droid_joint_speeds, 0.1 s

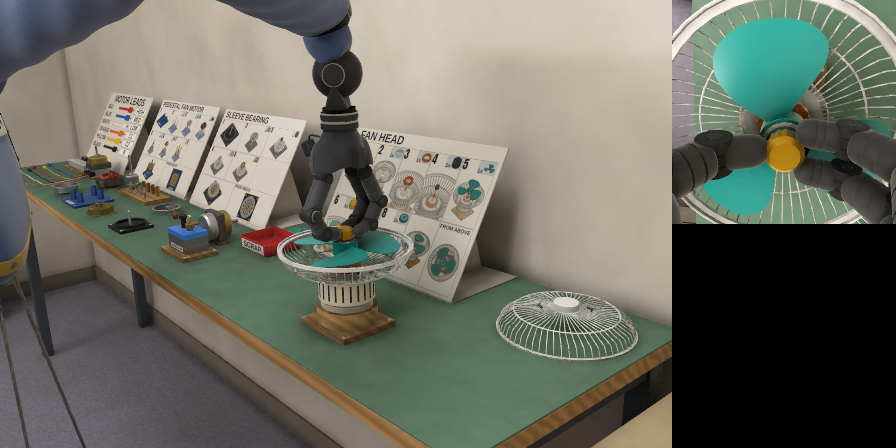R joints 121 56 -121 117 -78 13 129, 667 -373 158, 1 0 -100, 94 33 1, 18, tips 0 -22 158, 15 18 160, -15 18 160. Torso joints 625. Base. Camera 278 -1352 490, 34 90 -28, 93 -37 -4

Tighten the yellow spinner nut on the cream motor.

[0.07, -0.03, -0.09, 0.00, 0.05, 0.03, 1.27, 0.98, 0.000, -0.022, 0.008, 0.000, 0.000, 0.000, 0.000, 0.023, 0.010, -0.003, 0.000, 0.000, 0.00]
